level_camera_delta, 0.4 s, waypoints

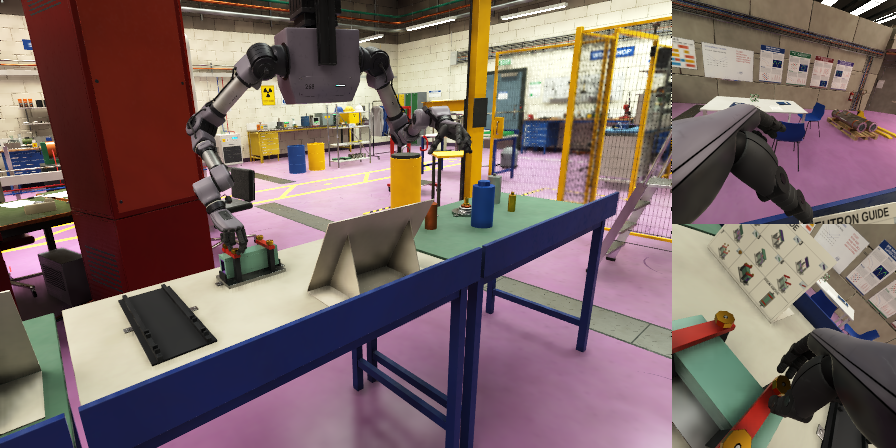R -358 442 1265, -2 100 -1, 81 1 -59, 33, tips 15 23 124, 23 71 125, 5 71 126, -11 40 66, -27 38 59. L 353 142 1319, -43 66 -61, -65 24 72, 96, tips 15 12 123, 26 -105 124, 5 -106 125, -16 -106 122, -40 -102 103. Base. Camera 569, -1 28 96, 100 4 0

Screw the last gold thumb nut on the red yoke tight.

R501498501502403500501t500500500i500500500m500501500r500500500l500501499 L500500500t500500500i500500500m500500500l500500500
